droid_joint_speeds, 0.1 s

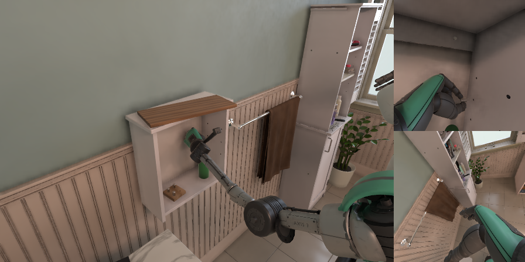R joints 88 142 -41 127 111 -78 105, 245 -481 431, 74 36 -57, 12 -90 -41, 96, tips 15 -12 123, 21 106 124, 4 106 125, -13 107 122, -28 104 102. L joints 57 2 -17 49 64 -32 -4, 751 11 178, 32 -76 -56, -90 -5 -44, 1, tips 16 -35 124, 16 -58 125, 7 -44 65, -10 -42 57, -22 -41 52. Torso joints 325. Camera 46 685 704, 66 -60 -45, -68 -73 -2

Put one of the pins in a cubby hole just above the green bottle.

[0.01, 0.00, 0.00, 0.00, 0.00, 0.00, -0.01, 0.00, 0.000, 0.000, 0.000, 0.000, 0.000, 0.000, 0.000, 0.000, 0.000, 0.000, 0.000, 0.000, 0.000, 0.000, 0.000, -0.01, 0.00, 0.00, 0.02, -0.01, 0.00, 0.01, 1.00, 0.000, 0.000, 0.000, 0.000, 0.000, 0.000, 0.000, 0.000, 0.000, 0.000, 0.000, 0.000, 0.000, 0.000, 0.000, 0.000]
